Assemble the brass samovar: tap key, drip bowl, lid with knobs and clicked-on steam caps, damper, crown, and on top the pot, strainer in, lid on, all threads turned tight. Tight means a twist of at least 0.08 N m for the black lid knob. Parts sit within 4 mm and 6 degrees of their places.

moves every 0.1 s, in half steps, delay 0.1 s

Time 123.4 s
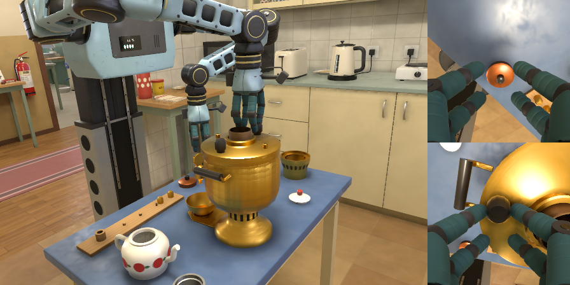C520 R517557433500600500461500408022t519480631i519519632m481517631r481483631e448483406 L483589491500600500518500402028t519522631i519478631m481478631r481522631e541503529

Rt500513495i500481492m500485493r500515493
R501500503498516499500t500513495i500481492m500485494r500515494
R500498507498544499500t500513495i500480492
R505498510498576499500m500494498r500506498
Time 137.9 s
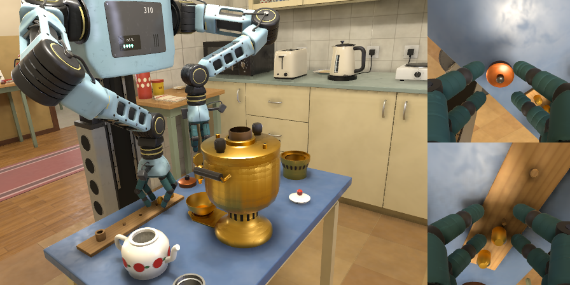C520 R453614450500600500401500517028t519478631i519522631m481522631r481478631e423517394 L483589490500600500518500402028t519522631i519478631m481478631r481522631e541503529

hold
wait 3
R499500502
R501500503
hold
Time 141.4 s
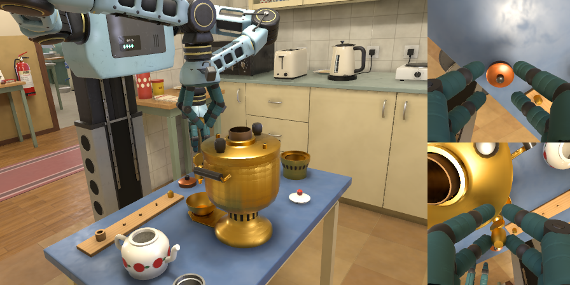C520 R492549421500600500407500464006t519489631i519511631m481514629r481486630e423480389 L483589490500600500518500402028t519522631i519478631m481478631r481522631e541503529

R634480431499462497500
R629498435499464497500
R614514444498470496500
R593528455498476496500
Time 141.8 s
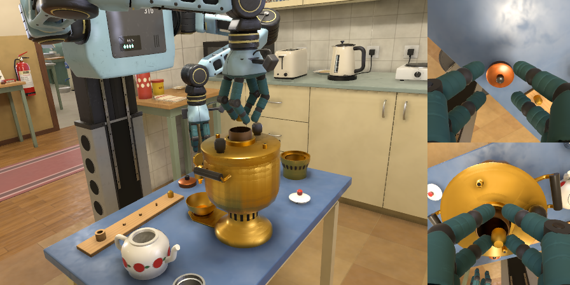C520 R515546409499600501417500445006t519489631i519511631m481514629r481486630e438482397 L483589490500600500518500402028t519522631i519478631m481478631r481522631e541503529

R560538472498484496500
R530542486497490498500
R510532495
hold
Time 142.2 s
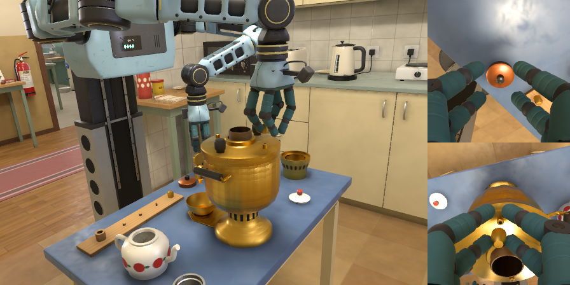C520 R526552405499600501422500437006t519489631i519511631m481514629r481486630e449488406 L483589491500600500518500402028t519522631i519478631m481478631r481522631e541503529

hold
R497502501499500497500
hold
hold
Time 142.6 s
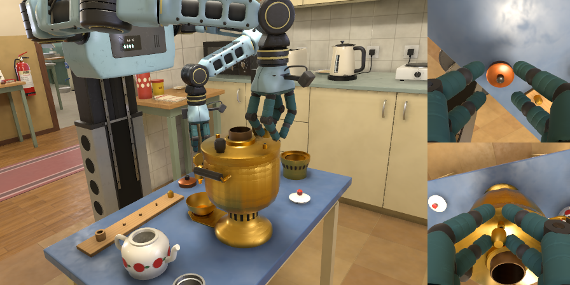C520 R526554404500600500423500437006t519489631i519511631m481514629r481486630e450489407 L483589491500600500518500402028t519522631i519478631m481478631r481522631e541503529

hold
R496500500
R493502500
R491506499
R493508500
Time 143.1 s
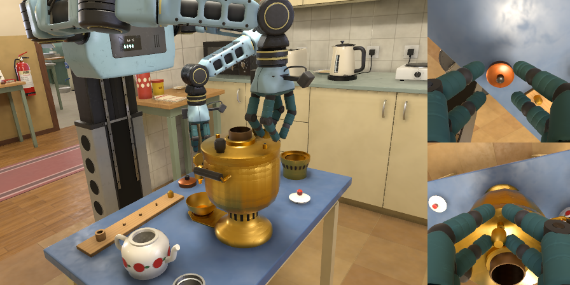C520 R526554404500600500423500437006t519489631i519511631m481514629r481486630e449489406 L483589491500600500518500402028t519522631i519478631m481478631r481522631e541503529

R496510500
R497510501
R497512501
R496512502
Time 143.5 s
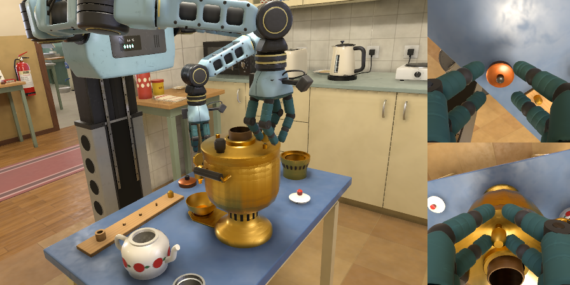C520 R525556404500600500423500437006t519489631i519511631m481514629r481486630e449490406 L483589491500600500518500402028t519522631i519478631m481478631r481522631e541503529

R496512502
R496510502
R497510501
R497510501
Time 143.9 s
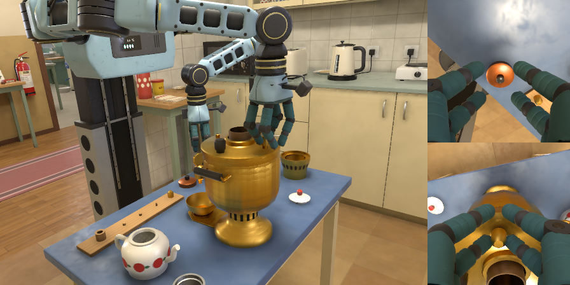C520 R525558404500600500423500437006t519489631i519511631m481514629r481486630e449491406 L483589491500600500518500402028t519522631i519478631m481478631r481522631e541503529

R497510501
R497510501
R497508501
hold
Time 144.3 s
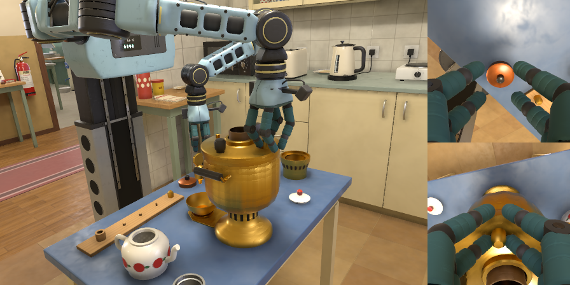C520 R525560404500600500423500437006t519489631i519511631m481514629r481486630e449492406 L483589491500600500518500402028t519522631i519478631m481478631r481522631e541503529

R497498501
hold
hold
hold
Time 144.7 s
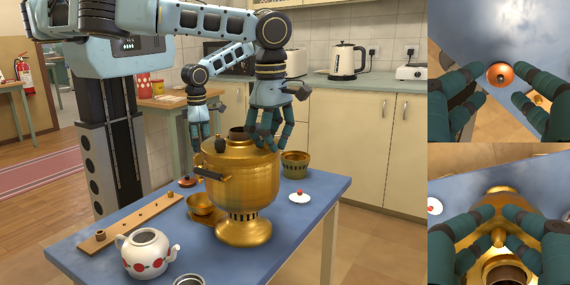C520 R525560404500600500423500437006t519489631i519511631m481514629r481486630e449492406 L483589491500600500518500402028t519522631i519478631m481478631r481522631e541503529

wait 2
Rm500491497r500509497
Rm500499500r500499500
Rt500498500i500502500m500502500r500498500
Rt500495500i500505500m500504500r500496500
Rt500490500i500510500m500508500r500493500
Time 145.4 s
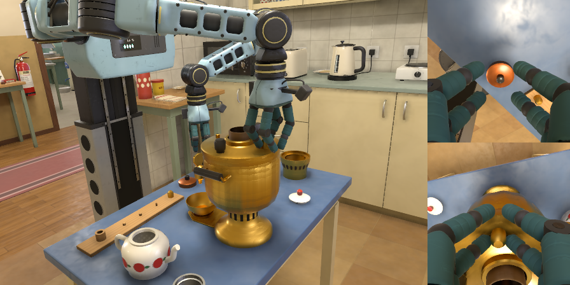C520 R525559404500600500423500437006t519489631i519511631m481515630r481484630e449492406 L483589491500600500518500402028t519522631i519478631m481478631r481522631e541503529

Rt500492500m500509501r500492501
Rm500504501r500496501
Rm500499501r500501501
R497488501
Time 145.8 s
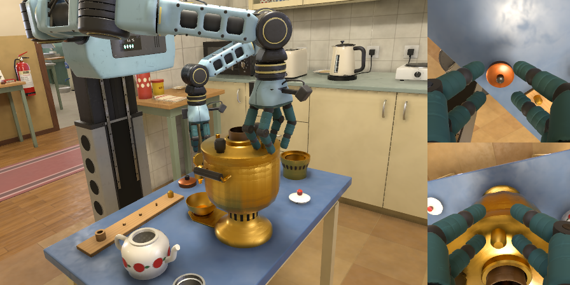C520 R525560404500600500423500437024t519479631i519520631m481523630r481477631e449492406 L483589491500600500518500402028t519522631i519478631m481478631r481522631e541503529

R497470501m500498500
R492462495
R480470483499500502500
R475488477
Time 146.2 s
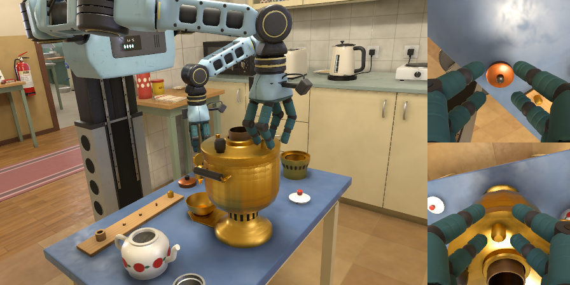C520 R525556404501600500423501437026t519479631i519521631m481520631r481479631e448490405 L483589491500600500518500402028t519522631i519478631m481478631r481522631e541503529

R479506482
R486514489
R492512497
R494502498
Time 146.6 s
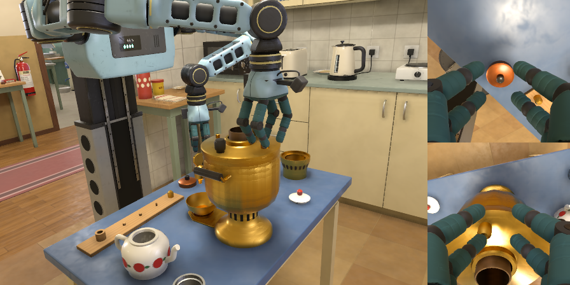C520 R522555401500600500423500437026t519479631i519521631m481520631r481478631e446489403 L483589491500600500518500402028t519522631i519478631m481478631r481522631e541503529

R496486500
R496470500
R497458501r500503500
R496462502r500501500
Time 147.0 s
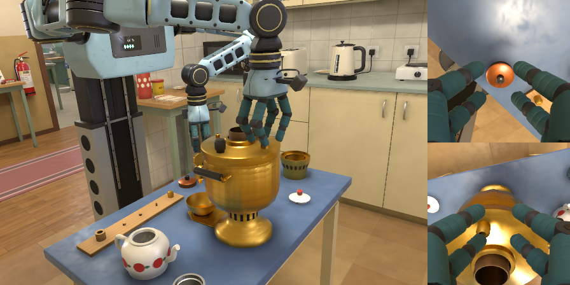C520 R522553400500600500422500437026t519479631i519521631m481520631r481479631e445488402 L483589490500600500518500402028t519522631i519478631m481478631r481522631e541503529

R497474501
hold
hold
hold
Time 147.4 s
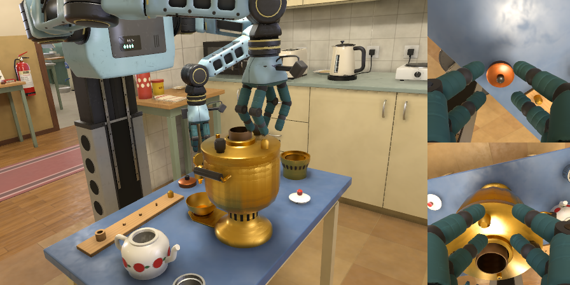C520 R521548400500600500423500437026t519479631i519521631m481520631r481480631e445486402 L483589491500600500518500402028t519522631i519478631m481478631r481522631e541503529

hold
hold
hold
R496500502
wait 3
L483510482
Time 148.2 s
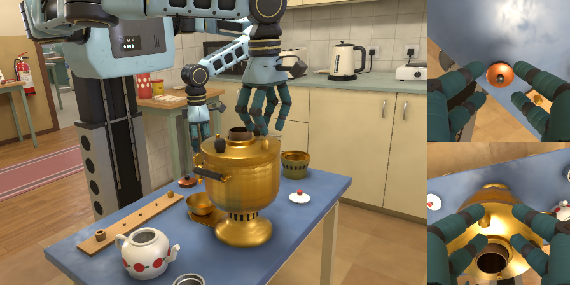C520 R521549400500600500423499437026t519479631i519521631m481520631r481480631e445486402 L483589490500600500518500402028t519522631i519478631m481478631r481522631e541503529

L465524459
R497498501 L444542428
L428554409
L422556403e432558398
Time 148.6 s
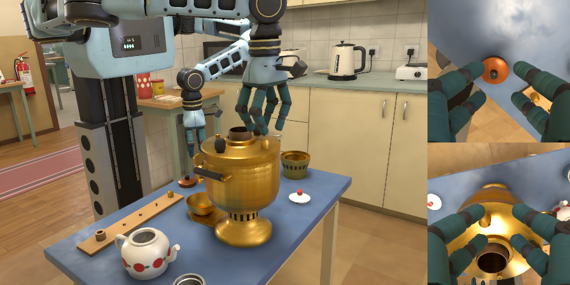C520 R521549401500600500423499437026t519479631i519521631m481520631r481480631e445486402 L479592485500600500518500402028t519522631i519478631m481478631r481522631e538507521

L425552409e429550410
L440542426
L455530445
L473518468
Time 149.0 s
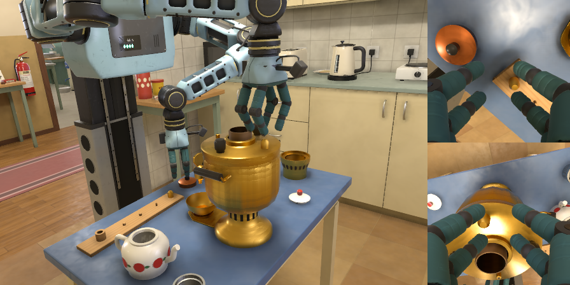C520 R521549400500600500423500437026t519479631i519521631m481520631r481480631e445486402 L466602469500600501518501402028t519522631i519478631m481478631r481522631e526516505

hold
hold
hold
hold
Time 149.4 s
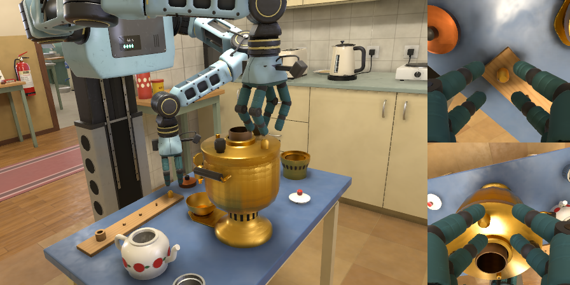C520 R521548400500600500423500437026t519479631i519521631m481520631r481480631e445486402 L463604465500600500518500402028t519522631i519478631m481478631r481522631e522519502

L504514498
L507528493
L507542493
L506546494
